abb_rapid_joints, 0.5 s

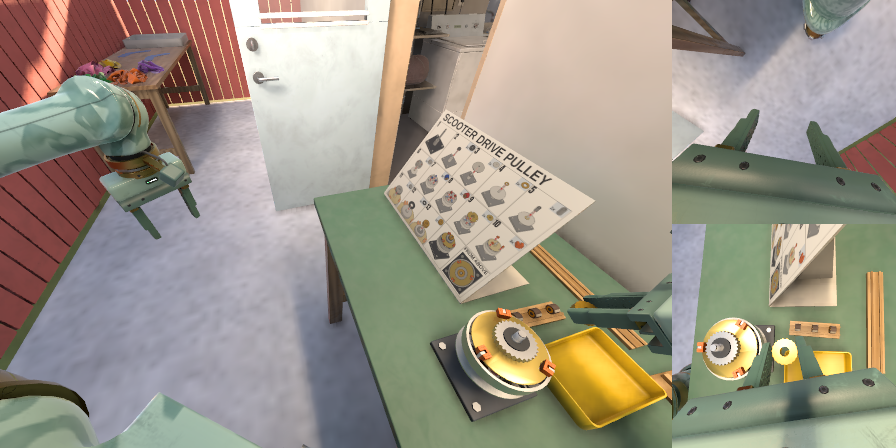R joints 84 77 -76 128 106 -73 -158, 442 -259 176, 35 37 -86, 75 -66 2, 33. L joints 97 89 -84 116 131 -117 136, 371 450 182, 0 0 -100, -94 34 0, 67. Torso joints 321. Base. Camera 149 28 521, 67 25 -70, 35 -94 0
T_ROB_R: MoveAbsJ [83.9,77.2,-75.9,128.0,106.2,-72.7,-158.2], vmax, fine, tool0;
T_ROB_R: g_MoveTo 32.6;
T_ROB_L: MoveAbsJ [97.3,89.2,-83.9,115.9,131.5,-116.8,135.8], vmax, fine, tool0;
T_ROB_L: g_MoveTo 67.3;
Set_torso [321.0];
Set_base [0.0,0.0,0.0];

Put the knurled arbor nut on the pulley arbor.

T_ROB_R: MoveAbsJ [66.6,65.1,-50.4,130.7,124.5,-92.4,-172.1], vmax, fine, tool0;
T_ROB_R: g_MoveTo 22.7;
T_ROB_L: MoveAbsJ [97.2,89.2,-84.0,115.9,131.2,-116.5,135.6], vmax, fine, tool0;
